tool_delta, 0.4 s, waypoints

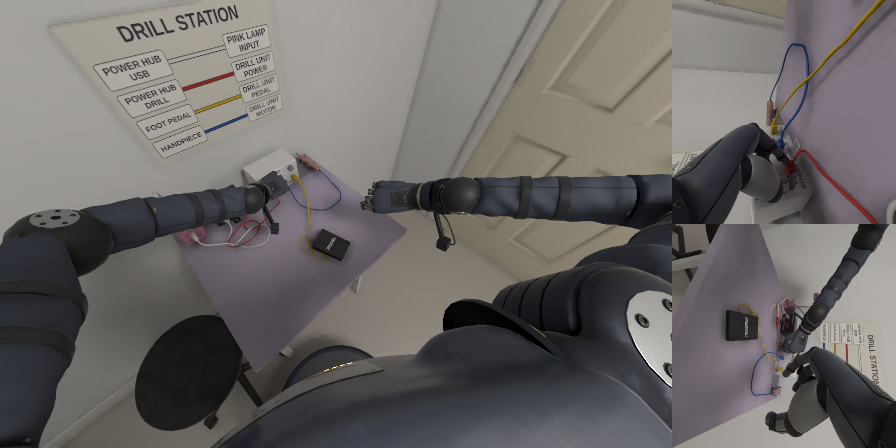R 111 464 404, -15 70 70, -98 -4 -17, 36, tips 15 11 125, 15 82 125, 6 43 74, -10 40 66, -21 39 60. L -219 568 538, -46 71 54, -76 0 -65, 5, tips 17 -31 124, 16 -58 126, 7 -45 64, -10 -43 57, -22 -42 51. Camera 615, 0 81 58, 100 0 0

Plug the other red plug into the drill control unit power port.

R500500500500500500499t500500500i500499500m500500499r500500499l500500500 L496504504501500503495t504460480i508538477m500499500r499499500l500500500
